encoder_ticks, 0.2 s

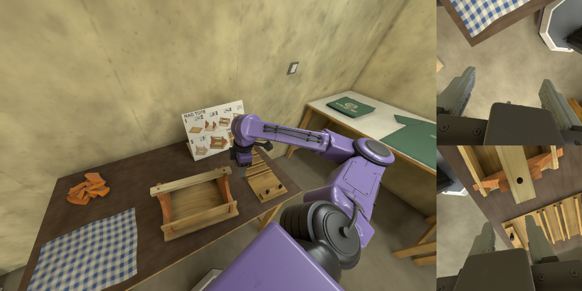R joints 111 95 76 136 -46 -118 21, 346 -338 248, 0 1 -100, 87 -49 0, 46. L joints 106 102 92 131 -31 -134 30, 330 400 300, 0 0 -100, -77 -64 0, 94. Torso joints 826. Base. Head -38 44. Camera 115 -50 726, 57 -44 -69, -61 -79 0
3316,3124,2913,3591,1530,700,2285,46,3254,3214,3098,3543,1693,525,2385,94,826,0,0,2048,1617,2549

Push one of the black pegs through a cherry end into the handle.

3315,3300,2911,3606,1510,640,2204,46,3254,3214,3097,3543,1692,525,2385,94,826,0,0,2048,1617,2549
